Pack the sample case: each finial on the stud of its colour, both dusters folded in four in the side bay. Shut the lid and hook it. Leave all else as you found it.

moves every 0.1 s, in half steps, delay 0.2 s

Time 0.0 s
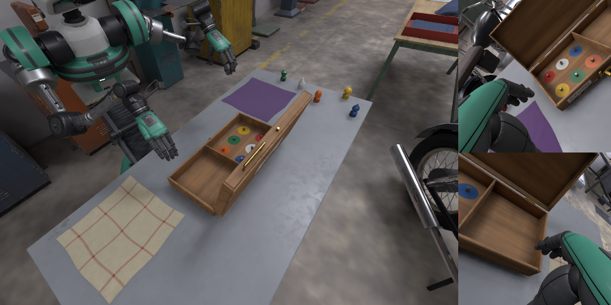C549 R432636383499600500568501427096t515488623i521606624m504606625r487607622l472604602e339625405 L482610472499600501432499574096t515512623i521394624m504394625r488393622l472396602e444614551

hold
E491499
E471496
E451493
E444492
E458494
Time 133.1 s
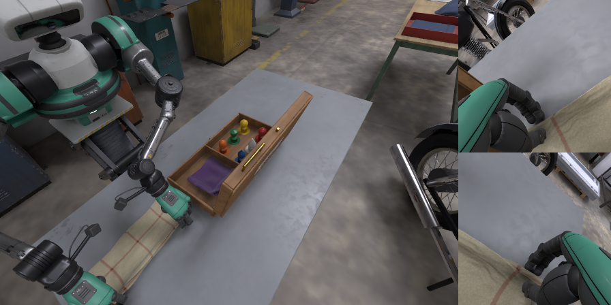C549 R413665272499600501583501444018t515531624i524563626m506563625r490541563l479539558e315612317 L447667326499600501417499556015t515467624i523438625m506437625r490460563l479460558e436609425

R498488501r500500502 L498486501t501505501r500500502
R496470501 L497462500500502500500t501504501
R496458501500490500500r500499501 L497448500499512498500t501500500
R498458501500474500500t500499500i500501500m500501500 L497450500500526500500t500499500i500498500m500499500
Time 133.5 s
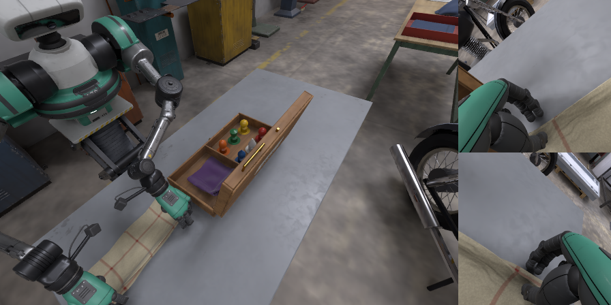C549 R413665273499600501583502444021t515529624i524565625m506564625r490541565l479539559e315611317 L447666326499600501417499556022t515473624i523436625m506435625r490460565l478461560e436608425

R501462502500464500500t500494500i500506500m500507500 L493456500500536500500t500504500i500493500m500493500
R504464505502460499500t500490500i500510500m500511500 L486456495500540500500t499508500i500489500m500490500
R506466511502460499500t500491500 L478462494500540500500
R510466517500462500500 L468466491500538500500t500504500e513482508
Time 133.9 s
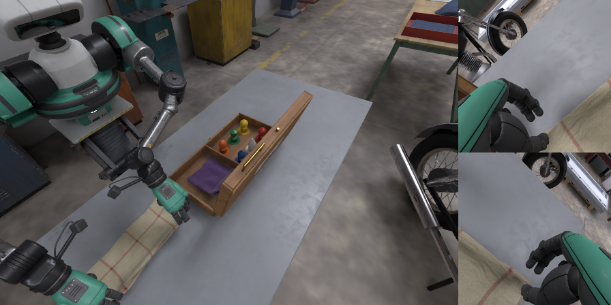C549 R412656273499600500590501457024t515527624i524567625m506566625r490540566l479539559e314608316 L447656325500600501427500568026t515474625i523433625m506433625r490460566l479461560e440605428

R514470525500462500500 L462472489500538500500
R516474528500460500500 L456478488501540502500
R518480531502460499500 L454484489500540503500
R520484533502462499500 L453486488498538501500
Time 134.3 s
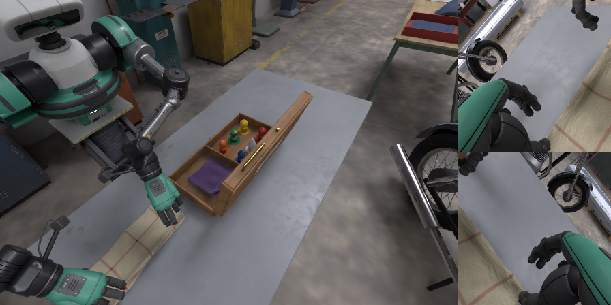C549 R414649276499600500599501485042t515519624i524575625m506575625r490540566l479539559e316607315 L441649324501600501449500586041t515481625i523425625m506425625r490460566l479461560e443602429

R519490536500462500500 L453490488500538500500
R519492536500462500500 L452492486500540500500
R519496536501460502500 L453496488500540500500
R520498537501460502500 L453498488500538500500
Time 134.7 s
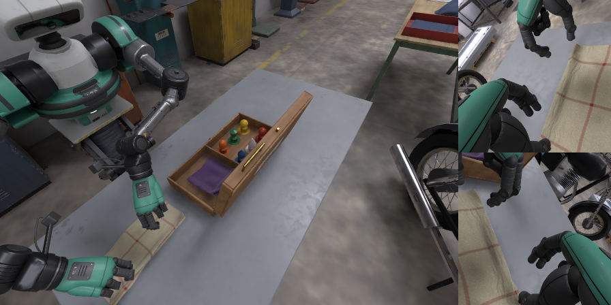C549 R418646283499600500599501513042t515518624i524575625m506575625r490540566l479539559e321607315 L431646321500600501475499597042t515481625i523425625m506425625r490460566l479461560e442602428

R521498534500462500500 L453498488498538501500
R517498532500462500500 L453498488498538501500e487492482
R516500531500462500500 L456500488500540500500e490478480
R516500531502460499500 L460500490500538500500e490468477
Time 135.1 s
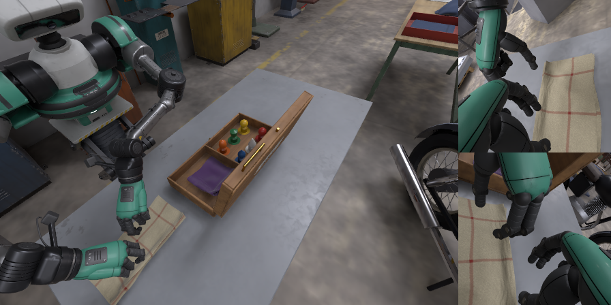C549 R422646290499600500591501541042t515518624i524575625m506575625r490540566l479539559e329608316 L421645318500600501504499600042t515481625i523425625m506425625r490460566l479461560e440602425

R516502528500460500500 L463502490501538502500e488470477
R514500525500462500500 L467500490500538500500e485472476
R512504523501462502500 L468502491500540500500e479478476
R511502522501462502500 L471500492498538501500e474490475
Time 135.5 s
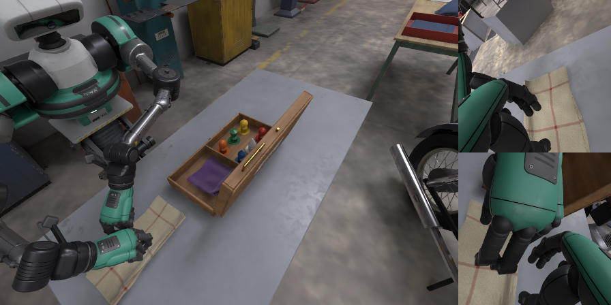C549 R425645297499600500576500565042t515518624i524575625m506575625r490540566l479539559e337607317 L412645316500600501531499595042t515481625i523425625m506425625r490460566l479461560e437596421

R508500517500470500500 L479500496498528501500e478500481
R503500508 L490500500500514500500
L498500501
hold
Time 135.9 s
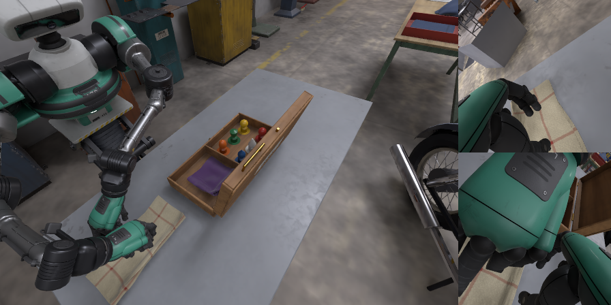C549 R428646301499600501557500582042t515518624i524575625m506575625r490540566l479539559e346606319 L407646314500600500554500584042t515481625i523425625m506425625r490460566l479461560e433594416

L500500500
R498518501500500500500 L503520500
R498548501500498500500 L506550501500498500500
R497568500500496500500 L507570502
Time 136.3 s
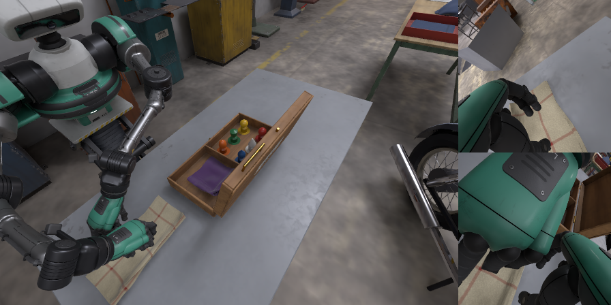C549 R428646301499600501556500583042t515518624i524575625m506575625r490540566l479539559e346606319 L406646314500600501556499583042t515481625i523425625m506425625r490460566l479461560e432594415

R497570500 L507572502500496500500
R498562501500498500500 L507564502
R498554501500498500500 L504556502
R498540501 L501540502
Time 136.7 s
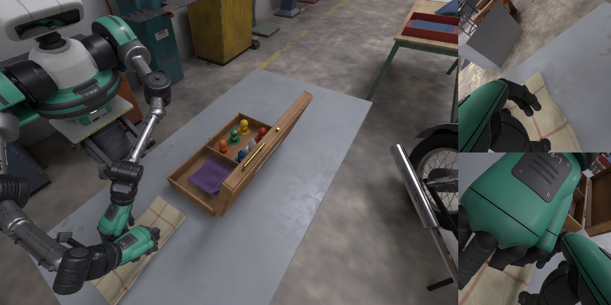C549 R428658301499600501555500584042t515518624i524575625m506575625r490540566l479539559e347609321 L408658314500600501555499584042t515481625i523425625m506425625r490460566l479461560e430600416

R498524501 L498524501
R498518501 L500514500
R497516500m500501501 L500514500
R499514498 L502514499
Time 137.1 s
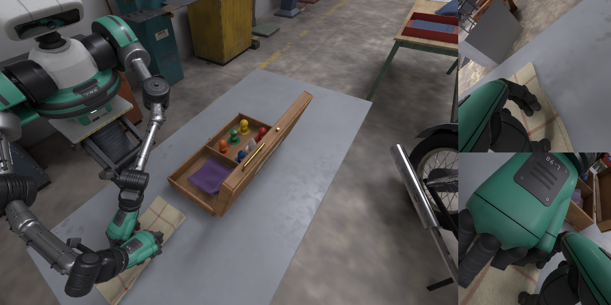C549 R428665301500600501554500584042t515518624i524575625m506575624r490540566l479539559e349611323 L408666315500600500554500584041t515481625i523425625m506425625r490460566l479461560e427604415

Rt500502500 Li501500500
Ri499501501m501502502 Lm500499500
R499512498t500502500 Lt501498500m500500501
Rt500506500i500496500m500497501 L501512502t500494500i500504500m500504500
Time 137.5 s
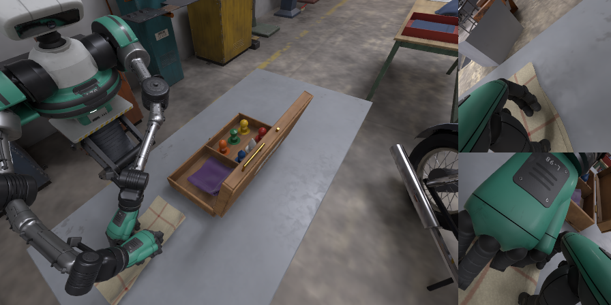C549 R428665301500600500554500584042t515517624i524574625m506574624r490540566l479539559e349611323 L408666315500600500554500584042t515482624i524425625m506425625r490460566l479461560e427604415

Ri500495500m500496501
R498512497i500494500m500496501 Li500504500m500505500
Rt500505500i500495500m500496501 L502512499502498499500t501495500i500504500m500505500
Rt500505500i500494500m500496501 Lt501495500i500504500
Rt500505500i500494500m500496501 L503510500t501494500i500504500m500505500
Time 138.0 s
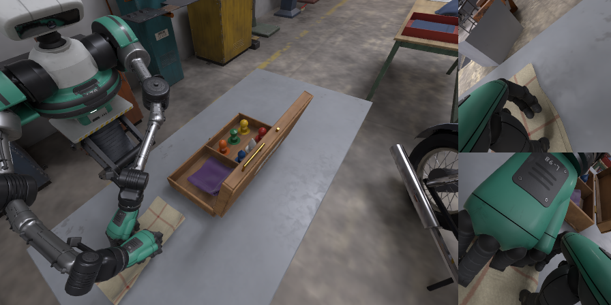C549 R428665301500600501554499584034t515521624i524569626m506570625r490540566l479539559e349612323 L408666315500600500554500584035t514479625i523429625m506430625r490460566l479461560e427604415

Rt500505500i500494500m500496501 Li500504500m500505500
Rt500505500i500494500m500496501 L503512500t501494499m500505500
Rt500506500i500494500m500495501 Lt501494500i500503501m500505500
R498512497t500506500i500494500m500495501 Li500503501m500505500
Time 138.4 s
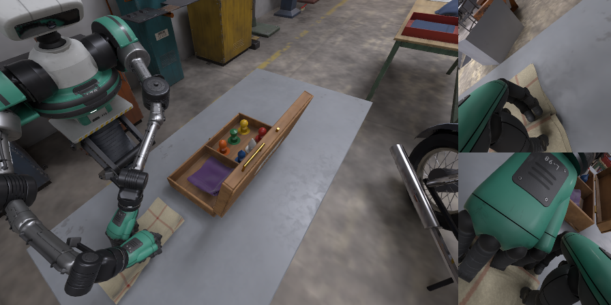C549 R428665301500600501554500584024t515525625i524563626m506564625r490540566l479539559e349611323 L408666315500600501553499585025t514475625i523433625m506436625r490460566l479461560e428604415

Rt500506499i500494499m500495500 L503512500t500496500i500504500m500505500
Rt500506500i500493500m500495500 Lt500495500i500506500m500505500
Rt500506500i500494500m500495500 Lt500494500m500505500
Rt500501499i500493499m500495500 Li500505500m500505500
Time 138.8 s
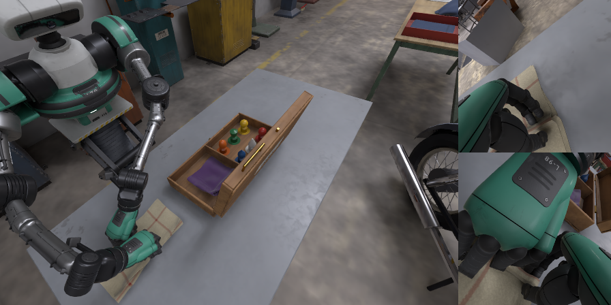C549 R427665301500600501554500584012t515530625i524556626m506557625r490540566l479539559e349611323 L408666315500600500553500585015t515470625i523438625m506441625r490460566l479461560e427604415

R499512498t500501499i499493498m500495500 L503514500t500494500i500505500m500505500
Ri499495499m500494500 Lt500493500i500506500m500506500
Rt500509499i498496499m500499499 L503514500t500497499i500506499m500506499
Rt501517496i498494497m499497497r500500498l500500498 L503514500i500507499m500507499
